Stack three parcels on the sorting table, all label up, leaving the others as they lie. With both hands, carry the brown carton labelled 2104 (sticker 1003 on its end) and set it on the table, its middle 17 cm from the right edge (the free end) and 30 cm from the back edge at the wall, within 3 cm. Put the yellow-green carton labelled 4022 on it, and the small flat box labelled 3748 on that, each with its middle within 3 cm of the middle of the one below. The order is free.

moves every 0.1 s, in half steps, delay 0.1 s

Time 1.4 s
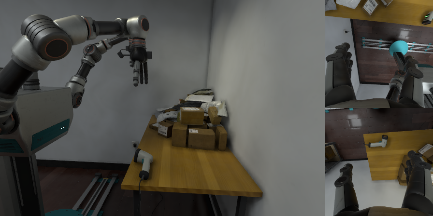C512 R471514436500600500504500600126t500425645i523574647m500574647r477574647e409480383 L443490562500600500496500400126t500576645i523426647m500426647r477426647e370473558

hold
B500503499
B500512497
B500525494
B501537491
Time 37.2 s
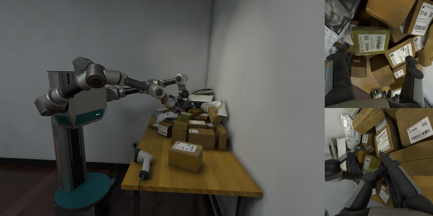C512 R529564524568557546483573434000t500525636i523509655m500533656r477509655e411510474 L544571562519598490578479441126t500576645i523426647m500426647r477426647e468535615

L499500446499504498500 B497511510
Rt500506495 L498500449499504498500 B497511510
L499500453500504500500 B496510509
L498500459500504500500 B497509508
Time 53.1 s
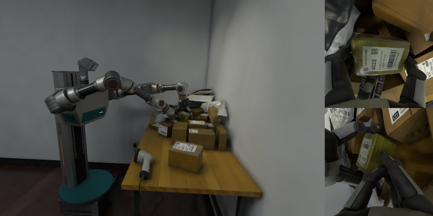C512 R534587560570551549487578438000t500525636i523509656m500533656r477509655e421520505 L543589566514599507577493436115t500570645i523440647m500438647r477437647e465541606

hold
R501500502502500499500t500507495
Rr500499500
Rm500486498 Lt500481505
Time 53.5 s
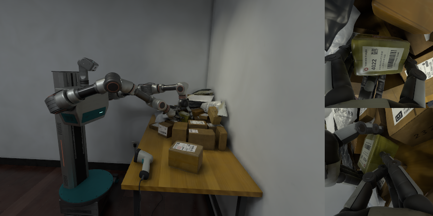C512 R534587560570549551489579440000t500525636i523510656m500533656r477509655e421520504 L543589566514599507577493436115t500570645i523440647m500438647r477437647e465541606

Ri500498499
R496494498 L493496497
R489486498t500506495 L487488494
R482476495i500497500 L480476491
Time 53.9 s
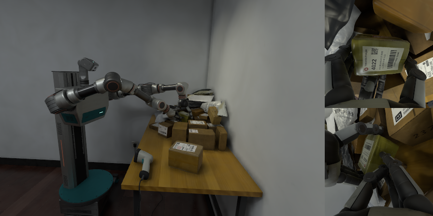C512 R533586560570549551489579440000t500526636i523510655m500533655r477509655e421518503 L542588566514599507577494436115t500571645i523440647m500438647r477437647e465541608

R476468489t500506494i500496499m500486499 L475466487
R477460482499498498500i500497500m500486500 L474458478
R478452473i500497499 L479452471498498501500
R483444466496496498500 L482446461496496498500
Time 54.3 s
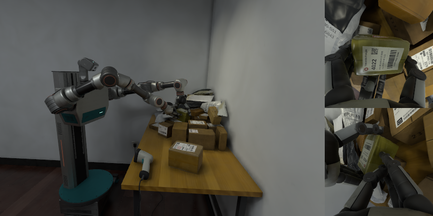C512 R528577555571549551490579439000t500526636i523509656m500534656r477509655e416509499 L537579562514599506577493437115t500571645i523440647m500438647r477437647e465536608

R489440460493492497500i500499500m500484499 L488438458495494496500
R495438463494492494500i500498500m500485499 L491438463492492495500
R498440468494492494500m500485498 L494440468492492495500
R500444478492492495500t500506495i500497499m500482497 L498444478494494494500
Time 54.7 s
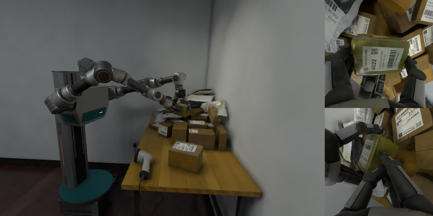C512 R526564547570549553496576435000t500525636i523509656m500533656r477509655e412504487 L536566554517599502580488442115t500571645i523440647m500438647r477437647e462529601

R501450483495492496500i500496498m500485498 L498448482494494494500
R500456488495492496500 L499456487494494494500
R501462490495494496500i500499499 L498462489495494496500
R501476494498496497500t500506494m500486499 L498478494
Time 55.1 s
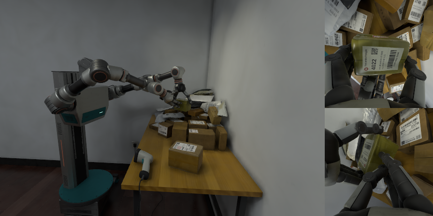C512 R526554544569549554502573432000t500525636i523508655m500532656r477509655e411503480 L535556551521598499582482446115t500571645i523440647m500439647r477437647e459525597

hold
Ri500499500m500486500
hold
Rm500486499 L500498500
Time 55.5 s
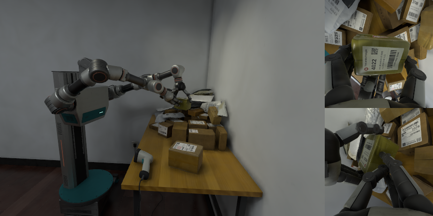C512 R527553544568549554503573432000t500525636i523509655m500533656r477509655e410503479 L535555551521598499583482447115t500571645i523440647m500439647r477437647e458524596

Ri500496499m500482497r500499500 B501494496
Rt500508494m500486498 B504483489
Rt500506495 Lt500482504m500514501r500516502 B508470481
Rt500507495 B512459474
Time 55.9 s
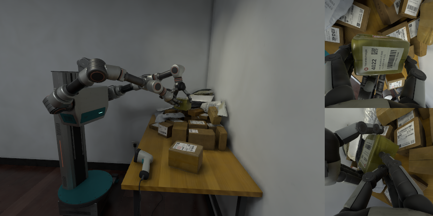C512 R525553532570549552500573431000t500525636i523508655m500533656r477509656e407503470 L534555539521598498581482444115t500571645i523440647m500439647r477437647e459524585

B515450468
B517445464
Rt500505496m500486498 B520443463
Ri500496500 B521444463
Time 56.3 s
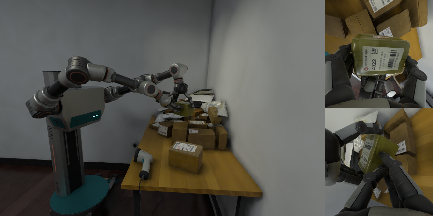C512 R520553485575548544493573432000t500526636i523508655m500533656r477509656e396503438 L530555491520598496574482436114t500571645i523440647m500439647r477438647e460524547

Rm500486499 B521448465
Rt500505495i500498500 B520456469
Ri500494498 B518465474
Ri500499499 B513474481
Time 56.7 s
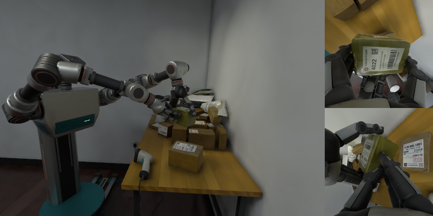C512 R513553444579548537486573433000t500525636i523506655m500533656r477509656e385503410 L523555450520598495568482429114t500571645i523441647m500439647r477438647e459524512

B507485489
Ri500503500
Rt500505496i500504500r500501500
Ri500504500
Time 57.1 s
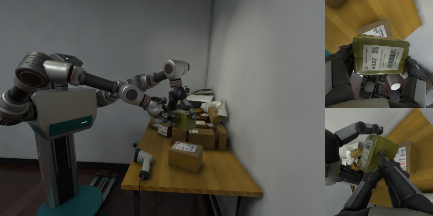C512 R511553438580548535485573433000t500525636i523505655m500533656r477509655e383503405 L522555443520598494566482427114t500571645i523441647m500440647r477438647e459524506

Ri500505500
Ri500505500
Ri500505500
Ri500506499
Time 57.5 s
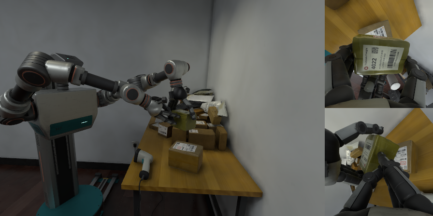C512 R511553437580548535485573433000t500525636i523506655m500533656r477510656e383503405 L522555442520598494566482427114t500571645i523441647m500440647r477438647e459524506

Rt500505495
Ri500505498
Ri500504499r500499500
R502506499i500503501 L502506499
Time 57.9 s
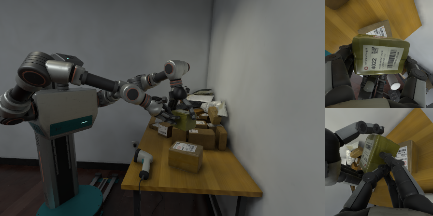C512 R512553438580548535485573433000t500525636i523511654m500532656r477510656e383503405 L522555442520598494566482427113t500570645i523441647m500440647r477438647e459524506

R506520498i500503502 L507520500
R512536500i500502502 L512536500
R519554500t500506496i500499501 L518552498
R522564498t500508494i500495500 L521564499
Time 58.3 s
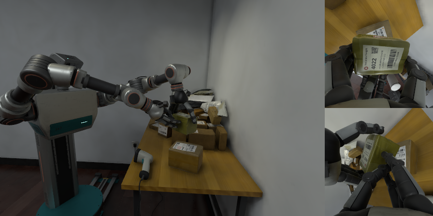C512 R514561438580549535485573433000t500525636i523514656m500532656r477510656e386508405 L524563442520598494566482427113t500570645i523441647m500440647r477438647e461528507

R521568499t500506495 L521568499
R518564498t500507495 L518562498
R512554500i500497499m500486498 L511552498
R504542500t500505496i500497499r500499499 L504542500
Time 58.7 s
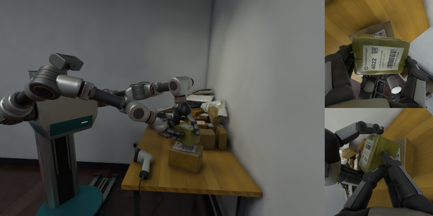C512 R518575437580549535485573433000t500525636i523511656m500533656r477510656e392517406 L528577442520598494566482427113t500570645i523441647m500440647r477438647e464536507

R501532502t500507494 L500530500
R496520498t500505495i500498500m500486499r500499499 L500518500
R485508488i500498500r500498499 L500508500
R480502484r500500501 Lt500490503i500508501m500508501r500509501
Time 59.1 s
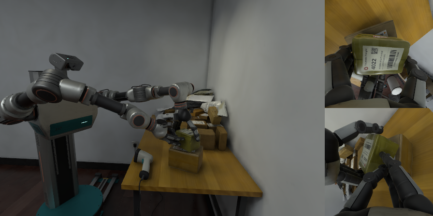C512 R517580436580548535485573433000t500526636i523509655m500533656r477508654e392518405 L528582442520598494566482427113t500570645i523441647m500440647r477438647e465538509

R489500490i500500499m500486500r500501501 Lt500498500i500501500m500501500r500501500
Ri500501500 Lt500501500i500499500m500499500r500499500
Rm500486499 Li500498500m500498500r500498500
R500500500m500485498 Lt500501501i500498500m500498500r500498500
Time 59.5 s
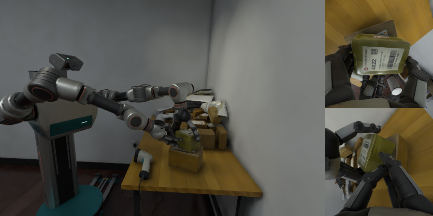C512 R515580435580548535485573433000t500525636i523509655m500533656r477509655e391517404 L528582442520598494566482427119t500574644i523439647m500437647r477436647e465538509

Rm500482497 Lt500501501i500498500m500497500r500497500
Rt500506495m500486498 Lt500503500i500490500m500491500r500492500
Rm500487499 Lt500502501i500489500m500491500
Lr500495500
hold
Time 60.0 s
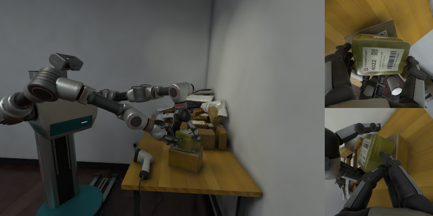C512 R515580435580548535485573433000t500525636i523509655m500533656r477509655e391517404 L529582442520598494566482427126t500579644i523428646m500428646r477428646e465538509

Rt500505495m500486500 Lt500497501
hold
Rm500486499 Lt500496501
Rt500506495m500483498 Lt500497501
Rm500486498
R496498498t500508493 L500494500t500498501
R486490490t500510491 L500478500499500498500
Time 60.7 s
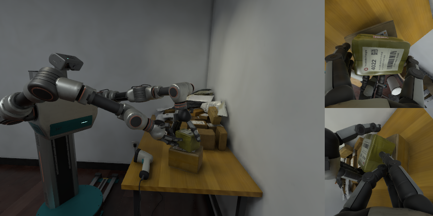C512 R515580435580548535485573433000t500524636i523509655m500532656r477509655e391517404 L529581442520598494566482427126t500575645i523427647m500427647r477427647e465538509

R475480480t500507494 L498458501496500498500
R465464475t500507495 L496440505495498496500t500501500
R454452472 L497428518495490496500t500499500
R447440470t500508494m500486498 L498428549494474499500
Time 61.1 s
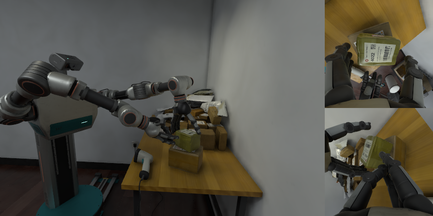C512 R507573429580548535485573433000t500525636i523509655m500533656r477509655e383509399 L528569444523597491568478430126t500575645i523427647m500427647r477427647e465532513

R442436468 L500436578496456500500t500499500
R444436472t500505496 L503454598498446504500
R450440473 L504470607497440507500t500497499i500505500m500505500r500505500
R455448474m500486499 L503482609497438507500t500491500i500510500m500510500r500510500
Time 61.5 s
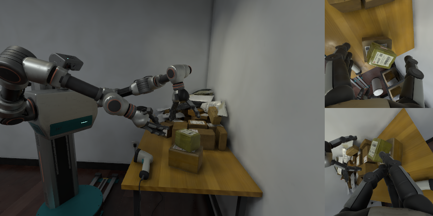C512 R495559422580548535485573433000t500526636i523509655m500533656r477509655e370499392 L528558464524597497590477462126t500573645i523429647m500429647r477429647e470525531

R463458479t500505495 L504488611498438504500t500489500i500512500m500512500r500512500
R469464484 L504490611498438501500t500490500i500509500m500505500r500505500
R478472488m500486500 L502492610497438499500i500504500m500504500r500504500
R488488493m500486499 L502494610496438498500t500502500m500501500r500501500
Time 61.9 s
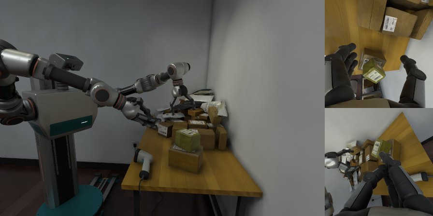C512 R488550418580548535485573433000t500525636i523509655m500533656r477509655e361495387 L529555488523597505597477508105t500561646i523441647m500439647r477439647e473524552

L503498609497438495500t500505500
Rm500481497 L504498607497438495500t500499499i500501500m500502500r500502500
Rm500486499 L504498607497438495500t500496500i500502500
L502498608497440492500t500487501i500507501m500506501r500507501e483494575
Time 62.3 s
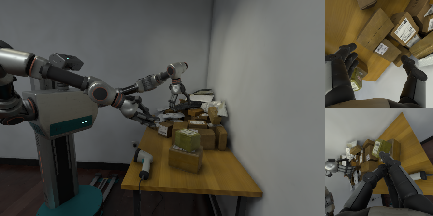C512 R488550418580548535485573433000t500525636i523509655m500532656r477509655e360495387 L529555513523596513581473553104t500562645i523441647m500441647r477441647e471526570

L501498609496440490500t500498500i500501500m500501500r500501500e479490575
L501498609496440490500t500494500i500503500m500503500r500503500e477496572
L501500609497440492500t500503499i500497499m500498499r500498499e475496566
L502500608497440492500e475500561
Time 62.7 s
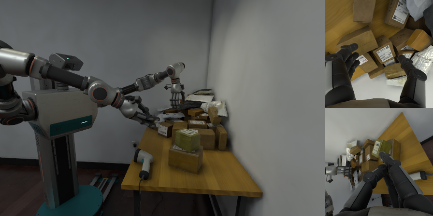C512 R488550418580548535485573433000t500525636i523509655m500533656r477509655e360495387 L529554538523595521546471584095t500557646i523445647m500444647r477444647e466524587

L502500608496440490500
Rt500506496 L502500608496440490500i500499500m500499500r500499500
Rm500486498 L503500605496442490500
L502500596498446489500
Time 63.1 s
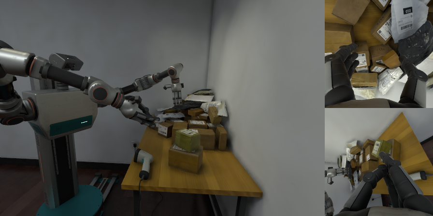C512 R488550418580548535485573433000t500525636i523509655m500533656r477509655e360495387 L529554562518594527501472596100t500559645i523442646m500442646r477442646e461527599

Rt500506495 L503500586499450491500
Rt500505495m500486499 L502500574498458494500
L502500563498466494500
Rt500505495m500486500 L502500551500472496500
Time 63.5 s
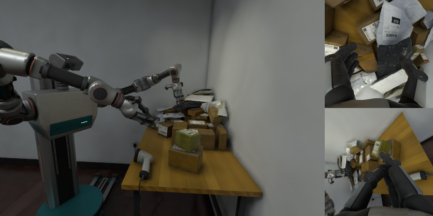C512 R488550418580548535485573433000t500525636i523509655m500533656r477509655e360495387 L529554579514594531468475591100t500560645i523442646m500442647r477442647e458530605

L500500538501478497500e492496510
L501500516
Rm500486499
hold
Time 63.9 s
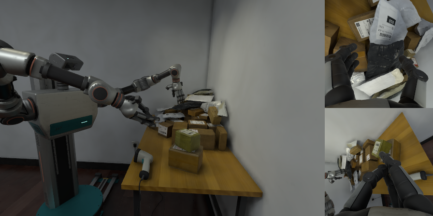C512 R488550418580548535485573433000t500524636i523509655m500533657r477509655e360495387 L529554584512594532459475588100t500560645i523442646m500442647r477442647e457530606

Rm500483497 L500500500
Rt500506495m500486498 B500501498
Rm500486498 B498503491
Rm500487499 B496506479
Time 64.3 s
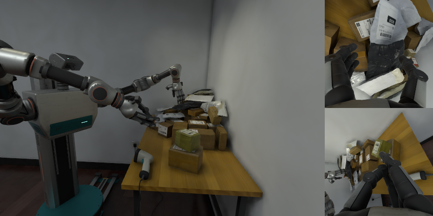C512 R487550417580549534484573433000t500524636i523509655m500532656r477509655e359495387 L530555582513594532460475588100t500560645i523442646m500442647r477442647e458530606

B494511465
B492514454
Rt500506494m500487500 B490516444
B487517437
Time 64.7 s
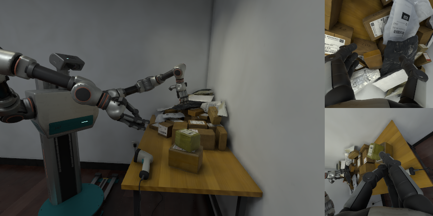C512 R474550404584548523476573436000t500525636i523509655m500533656r477509655e343495392 L539555562517594530472475593100t500560645i523442646m500442647r477442647e470530595

B485519431
R498498501m500485499 B485519427
Rt500506495m500484498 B483517426
Rt500507494m500486498 B483516427
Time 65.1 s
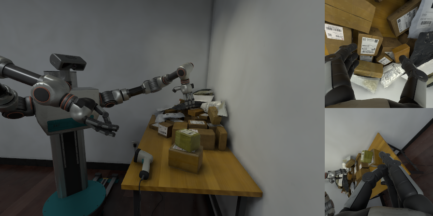C512 R446550387587548504462573443000t500524636i523509655m500532657r477509655e316495404 L545555526523594526494475597100t500560645i523442646m500442647r477442647e485529573

Rt500508494m500484497 L497496499499500498500 B483515430
Rm500487498 B484511435
Rt500506495 B486509443
Rt500506495m500487499 B488507452
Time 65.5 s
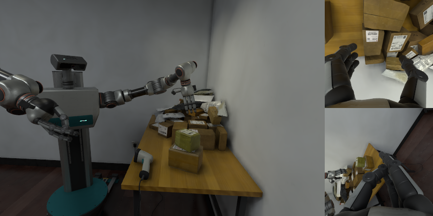C512 R416550376587548486452573452000t500525636i523509655m500532656r477509655e292495419 L541554493528594520513475596100t500560645i523442646m500442647r477442647e492529551

Rt500507494 B491505463
B494503475
Rt500505495 B497501487
Rt500505496
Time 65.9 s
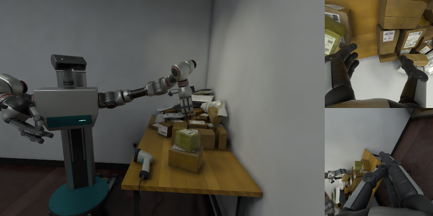C512 R403550374585548479448573456000t500525636i523509655m500533656r477509655e283495427 L537554479530594518521475595100t500560645i523442646m500442647r477442647e494529541

hold
hold
Rt500508494
Rt500507494
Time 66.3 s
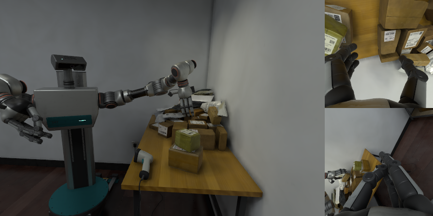C512 R403550373585548479448573456000t500525636i523509655m500533656r477509655e283495426 L537554479530594518521476595100t500560645i523442646m500442647r477442647e494530542

Rt500507495
hold
Rm500486498
Rm500486499
Rt500506494
L504502510
L511504521
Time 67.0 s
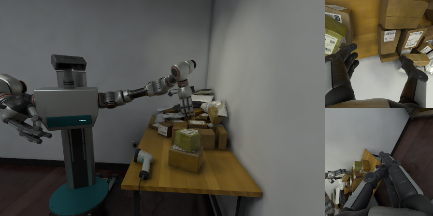C512 R403550373585548479448573456000t500526636i523509655m500534656r477509655e283495427 L537554479530594518521476595100t500560645i523442646m500442647r477442647e494530542

L520506539
Rt500506495 L527510554
L532512565e502518548
L538514575e501522554
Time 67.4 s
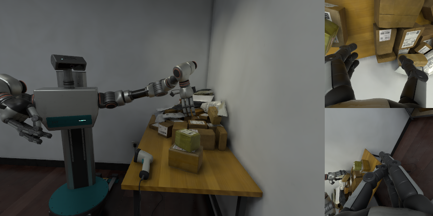C512 R403550373585548479448573456000t500526636i523509655m500533656r477509655e283495426 L542556489530594517521476595100t500560645i523442646m500442647r477442647e494534551

Rm500486498 L541514583e499526558
L543514586500498500500e498528553
Rm500486498 L542516585e498532546
L544516584e496534543
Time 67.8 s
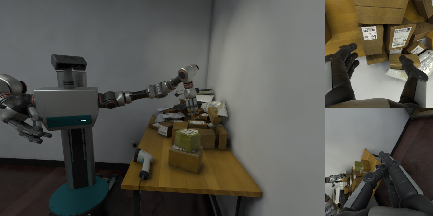C512 R403550373585548479448573456000t500526636i523509655m500533655r477509655e283495426 L551559508529594517521477595100t500560645i523442647m500442647r477442647e494540563

Rm500486499 L547516581e495534537
L549518580
Rt500506494m500486500 L549518573
L548518564
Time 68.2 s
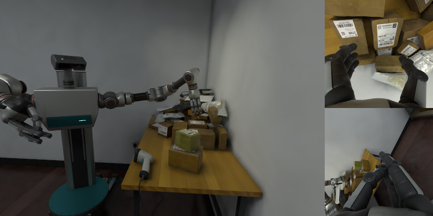C512 R403550373585548479448573456000t500526636i523509655m500533656r477509655e283495426 L562563526529594517521477595100t500560645i523442647m500442647r477442647e493548569

L546516549
Rm500481497 L546516535
Rm500485498 L541512524
Rt500507495 L532510517
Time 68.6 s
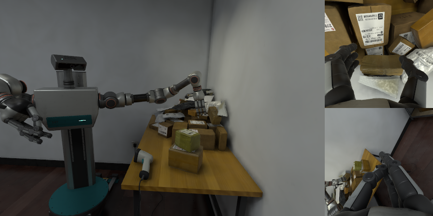C512 R403550373585548479448573456000t500525636i523509655m500532656r477509655e283495427 L572567536529594517521477595100t500560645i523442647m500442647r477442647e493548569

Rt500507494 L521506510
Rt500505496
Rt500506495m500486499
Rt500505496
